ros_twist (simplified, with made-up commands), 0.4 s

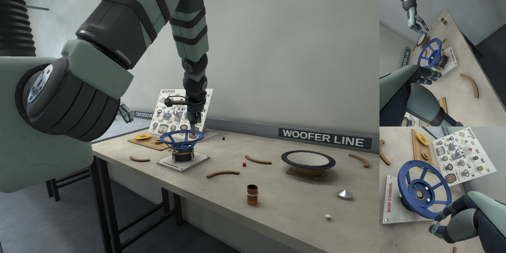R 493 -52 157, 4 4 -100, 71 70 5, 1, tips 13 28 104, 14 47 105, 5 37 55, -8 35 49. L 411 320 173, 1 0 -100, -34 94 -1, 81, tips 13 18 100, 17 -93 103, 3 -97 101, -11 -97 98. Base. Camera -46 -558 351, 70 68 -23, 68 -73 -7

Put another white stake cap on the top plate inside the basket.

right_twist: {linear: {x: 0.038, y: 0.231, z: -0.024}, angular: {x: 0.00, y: 0.00, z: 0.00}}
right_gripper: {position: 0.000}
right_thumb: {thumb_x: 0.000, thumb_y: 0.000, thumb_z: 0.000}
right_index: {index_x: 0.000, index_y: 0.000, index_z: 0.000}
right_middle: {middle_x: 0.000, middle_y: 0.000, middle_z: 0.000}
right_ring: {ring_x: 0.000, ring_y: 0.000, ring_z: 0.000}
left_twist: {linear: {x: 0.000, y: 0.000, z: 0.000}, angular: {x: 0.00, y: 0.00, z: 0.00}}
left_gripper: {position: 0.081}
left_thumb: {thumb_x: 0.000, thumb_y: 0.000, thumb_z: 0.000}
left_index: {index_x: 0.000, index_y: 0.000, index_z: 0.000}
left_middle: {middle_x: 0.000, middle_y: 0.000, middle_z: 0.000}
left_ring: {ring_x: 0.000, ring_y: 0.000, ring_z: 0.000}
cmd_vel: {linear: {x: 0.000, y: 0.000}, angular: {z: 0.000}}
